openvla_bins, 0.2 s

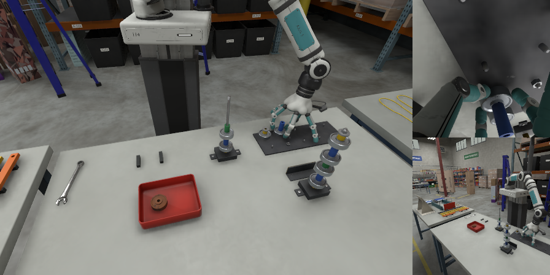R 325 -35 872, -23 82 53, -81 15 -57, 60, tips 0 6 138, 110 -36 130, 32 43 147, -32 43 147, -111 -36 129. Base. Camera 575, -1 -74 -67

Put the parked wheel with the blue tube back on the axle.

128 128 128 128 128 128 66 128 128 128 128 128 128 126 125 128 131 124 128 128 128 128 128 128 128
